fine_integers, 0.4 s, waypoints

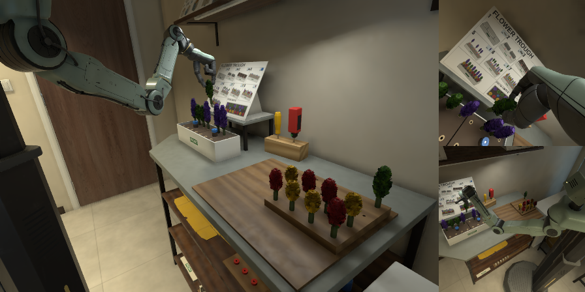R 758 -200 338, -4 -19 -98, 73 -68 10, 19, tips 20 29 149, 21 80 150, 8 53 76, -13 51 68. Base. Camera -368 -574 446, 89 27 -35, 27 -96 -8
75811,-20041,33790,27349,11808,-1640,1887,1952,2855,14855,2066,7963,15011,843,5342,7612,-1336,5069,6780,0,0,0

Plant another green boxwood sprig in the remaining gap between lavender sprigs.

75730,-20206,24552,27807,12127,-2695,364,2104,4129,14599,2246,6659,14695,844,5344,7604,-1333,5034,6851,19,2,-1
